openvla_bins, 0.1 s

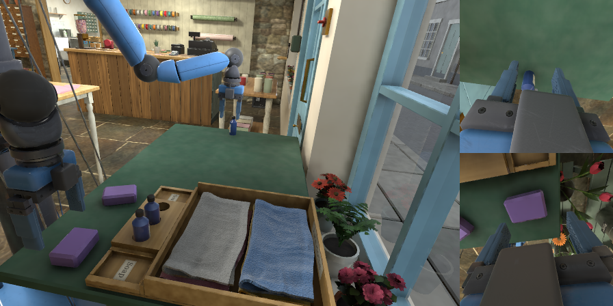R -307 122 471, -6 91 41, -14 40 -91, 94. L -1 -155 1092, -6 91 40, -98 -13 14, 57. Base. Camera 1189, 6 -91 -40

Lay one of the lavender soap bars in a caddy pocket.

128 128 128 128 128 128 255 132 124 141 128 128 128 154 128 128 128
